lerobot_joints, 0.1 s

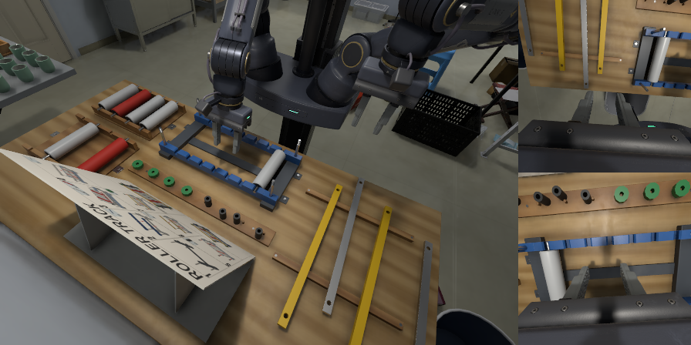R joints -51 53 -37 92 11 44 15, 499 -6 908, 14 1 -99, 3 -100 -1, 50. L joints 65 37 95 99 -54 97 35, 406 297 1060, 0 -1 -100, 2 -100 1, 36. Torso joints 506. Camera 878 279 1372, -57 -27 -77, -50 86 7
{"right_j1.pos": -51.4, "right_j2.pos": 52.5, "right_j3.pos": -37.1, "right_j4.pos": 91.6, "right_j5.pos": 11.0, "right_j6.pos": 43.7, "right_j7.pos": 15.1, "right_grip.pos": 45, "left_j1.pos": 65.2, "left_j2.pos": 37.2, "left_j3.pos": 94.7, "left_j4.pos": 98.9, "left_j5.pos": -53.6, "left_j6.pos": 96.8, "left_j7.pos": 34.9, "left_grip.pos": 33, "t1.pos": 505.7}

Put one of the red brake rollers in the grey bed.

{"right_j1.pos": -44.4, "right_j2.pos": 50.9, "right_j3.pos": -37.0, "right_j4.pos": 88.8, "right_j5.pos": 9.6, "right_j6.pos": 46.6, "right_j7.pos": 9.5, "right_grip.pos": 45, "left_j1.pos": 65.2, "left_j2.pos": 37.2, "left_j3.pos": 94.7, "left_j4.pos": 98.9, "left_j5.pos": -53.6, "left_j6.pos": 96.9, "left_j7.pos": 34.9, "left_grip.pos": 33, "t1.pos": 505.7}
